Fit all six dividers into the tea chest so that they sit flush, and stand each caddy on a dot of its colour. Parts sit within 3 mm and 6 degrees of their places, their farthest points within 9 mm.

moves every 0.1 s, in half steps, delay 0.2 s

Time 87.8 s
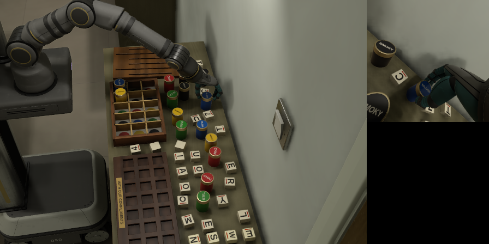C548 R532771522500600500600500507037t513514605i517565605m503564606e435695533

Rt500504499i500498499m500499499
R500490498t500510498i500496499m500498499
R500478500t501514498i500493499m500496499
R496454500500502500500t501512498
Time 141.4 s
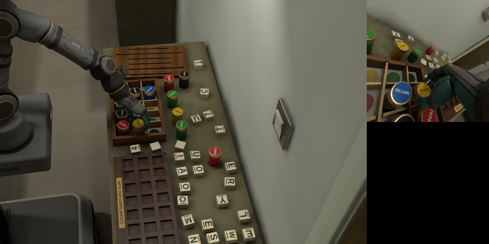C548 R476765486504600501582498443045t513510604i518568606m503568606e392670484

R597492456498480502500
R605498452498480500500
R607498450498480500500
R609500448500480500500
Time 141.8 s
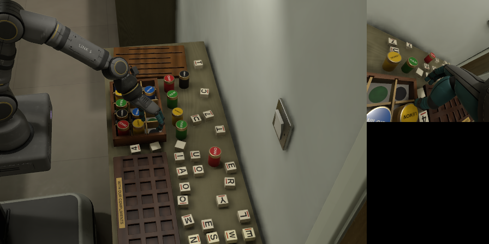C548 R488762481502600501587499451046t513510604i518569606m503569606e398672484

R607500450500480500500
R607500450500480500500
R607500452500480500500
R605502452500480500500
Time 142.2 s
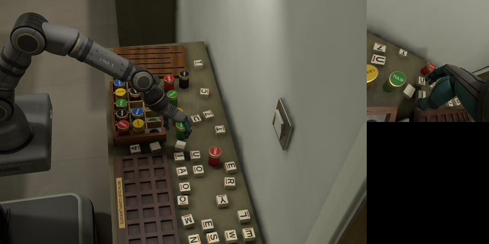C548 R508762472501600501592499462046t513510604i518569606m503569606e413679479

R595508456500480500500
R581514464498482500500
R559516473498486500500
R536512483
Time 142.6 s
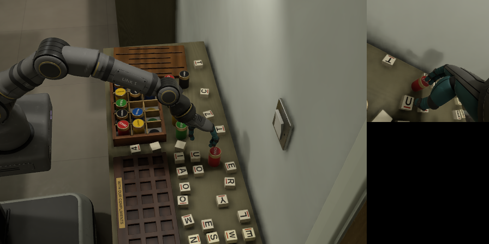C548 R527762464500600501597500474046t513510604i518569606m503569606e426692470

R518506490500496498500
hold
hold
hold
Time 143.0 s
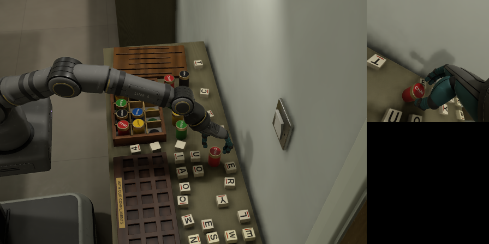C548 R535765460500600500598500480046t513510604i518569606m503569606e432702466

R498514502
R498528502
R500534504
R500526502t500503500i500497500m500497500
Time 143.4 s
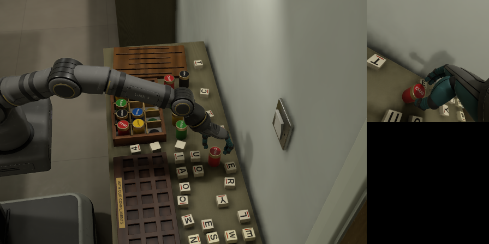C548 R535767460500600500598500481046t513510604i518569606m503569606e433703466

R500518502t500505500i500495500m500495500
R500510500t500505500m500495500
Rt500505500i500494500m500494500
Rt500504500i500494500m500494500
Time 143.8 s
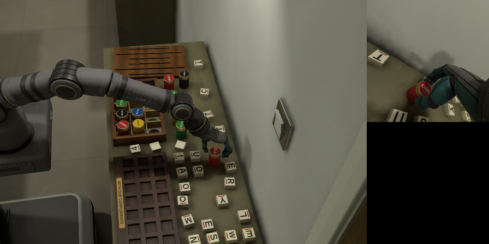C548 R536771460500600500598500481038t513514605i518565606m503565606e433704466

Rt500501500i500496500m500494500
Rm500499499
R500490500t501507499i500495499m500499499
R498478500t501513498i500493498m500498499
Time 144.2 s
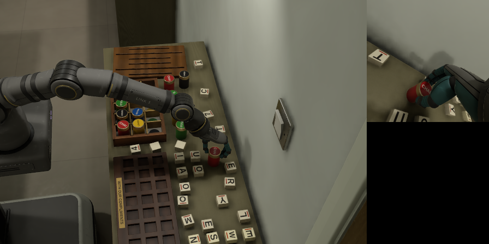C548 R536771460500600500598500481034t513514605i518561606m503560606e433704466

R496454502500496500500t501514497i500492498m500497499
R490434506502492500500t501514497i499491498m500495499
R474418519502482500500e468450483
R453418537500472500500t501513498e452432481
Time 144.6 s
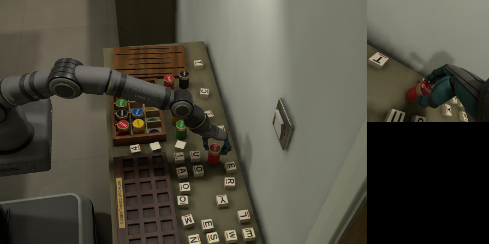C548 R535766461500600500598500482032t513516604i518561605m503561605e433703466

R431434556500464500500
R414454570500460500500
R404476576500458502500
R400490578500458502500
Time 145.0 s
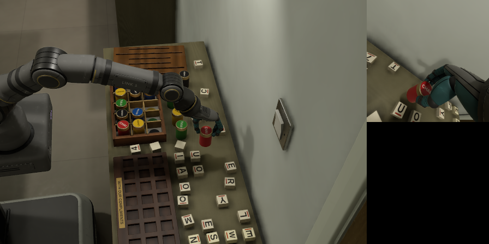C548 R526753468501600500600499500032t513516604i518561605m503560605e424691463

R402498578500458502500
R402500580500460502500
R402500580500460502500
R402500580502458502500
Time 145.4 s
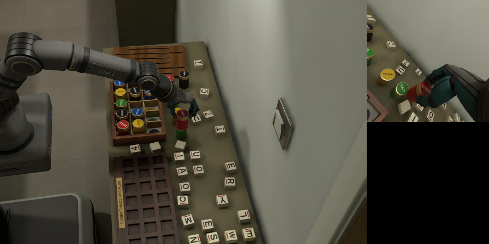C548 R508751482501600500597499526032t513516604i518561605m503560605e411679462

R402500578502458502500
R404500578502458502500
R406502576500460500500
R412506570500460500500
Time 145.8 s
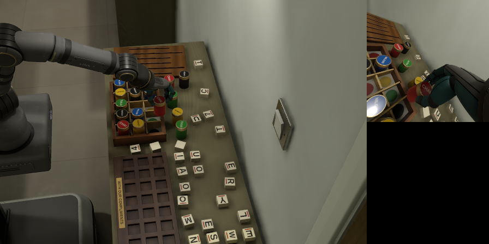C548 R490750497500600500587500550032t513516604i518561605m503560605e400673462

R429514558502462502500e480494490
R447520543502466502500
R469526525502476502500
R484528514
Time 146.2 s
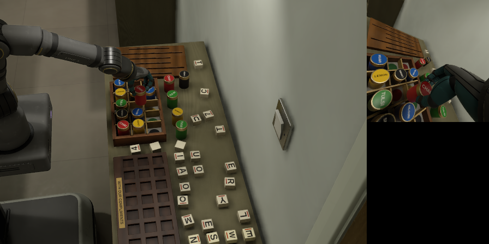C548 R474752509501600500572500570032t513516604i518561605m503560605e392670464

R494524506
R498516500500498500500
R500508498
hold
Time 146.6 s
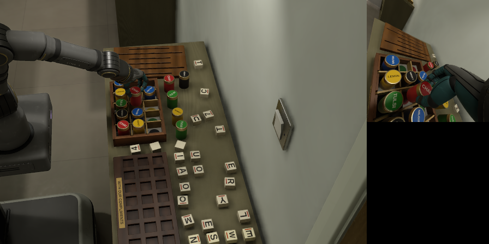C548 R471757511500600500566500575032t513516604i518561605m503560605e395671460

R502500500
hold
hold
R502516500
R502534500
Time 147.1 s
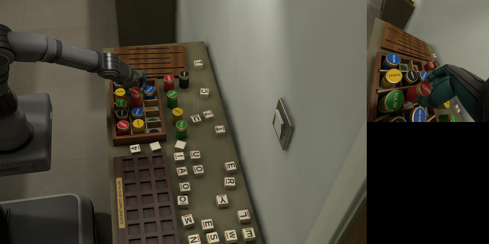C548 R471758511500600500565500576032t513516604i518561605m503560605e395671460

R500546500
R500546500
R500540500
R500532500t500510498i500493499m501497499
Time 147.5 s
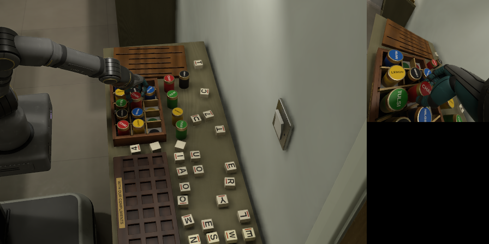C548 R471765512500600500565500576032t513516604i518561605m503560605e400674458

R500520500t500503500i500498500m500499500
R502510500t500499500i500501500m500501500
Rt500499500i500501500m500501500
Rt500499500i500502500m500502500
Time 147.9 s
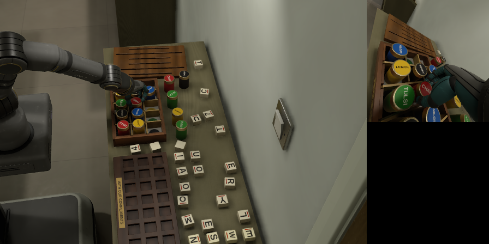C548 R471769512500600500565500576033t512515605i518561606m503561606e403675457

R500490500t500498500i500503500m500503500
R502480500t500495500i500506500m500507500
R512466502
R528458509t500498500
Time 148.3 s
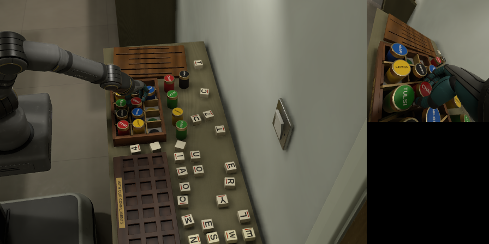C548 R471769512500600500565500576038t512513605i518564606m503564606e403675457

R554466519
R577480526
R597494532
R603502534
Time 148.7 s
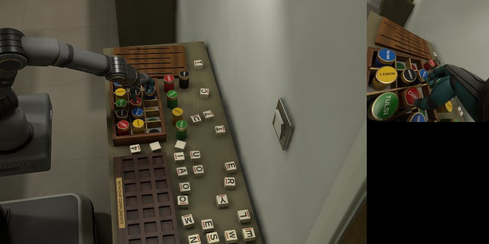C548 R478762514500600500566500576046t512509605i518568606m503569606e403674460

R593510532
R579516528
R558516519
R538512511
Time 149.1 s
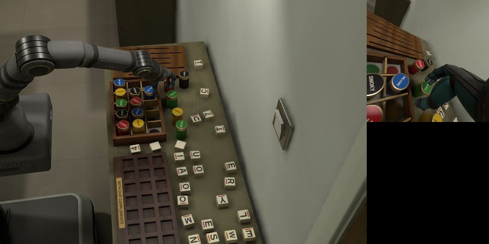C548 R495763520500600500565500576046t512510605i518568606m503569606e416682464

R520506504
hold
hold
hold
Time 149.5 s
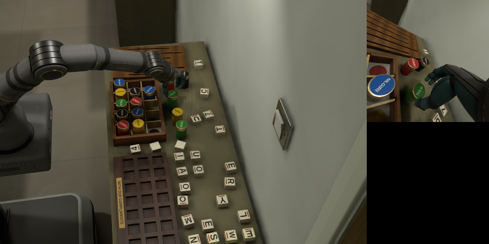C548 R502765523500600500566500576046t512510605i518568606m503569606e423688467

R498512500
R498524500
R498530500502500502500
R500526500t500504500i500497500m500497500
R500516500t500506500i500495500m500495500
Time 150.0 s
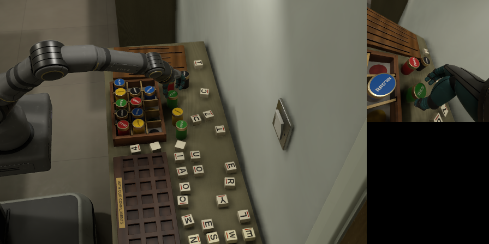C548 R502768523500600500566500576046t512510605i518568606m503569606e424689467

R500510500i500495500m500495500
Rt500505500i500494500m500494500
Rt500504500i500494500m500494500
Rt500499500i500499500m500494500
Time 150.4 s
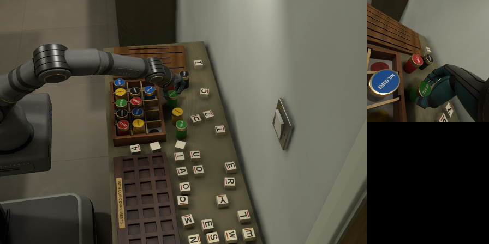C548 R502771523499600501566500576036t512514605i518564606m503564606e425691467

R500498500t500503499i500497499m500499499
R500490500t501509499i500494499m500499499
R500478500t501513498i500492499m501498499
R500454498
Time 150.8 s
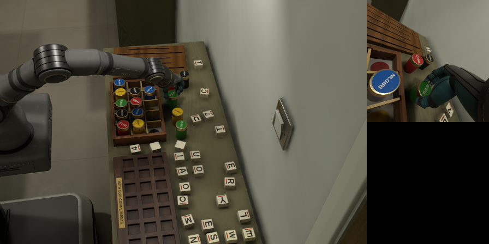C548 R502771523499600501566500576035t512514605i518561606m503560606e425691467

R496434500t501513498i499491498m500496499
R478418507500498500500t501512498m500495499
R456418517500496500500
R427434528500494500500
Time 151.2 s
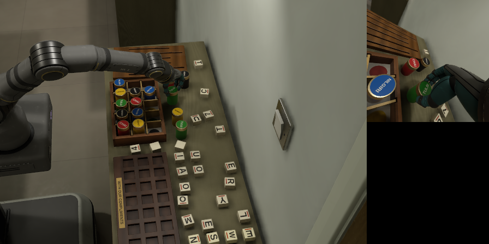C548 R502764523500600501566500576033t512516605i518561606m504561605e422688467

R405454538500494500500
R391478544500494500500t502514498
R389496543500494500500t502514497i500491498
R403512538500494502500
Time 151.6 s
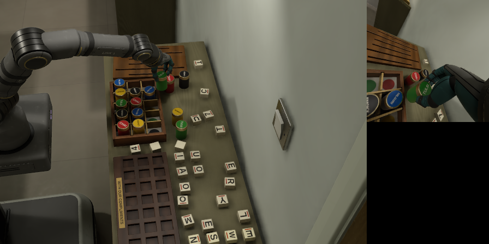C548 R490751528500600501563499577032t512515605i518561606m503560605e412678468

R423522528500494502500t501514497
R452526519500494502500
R472528511
R488522504
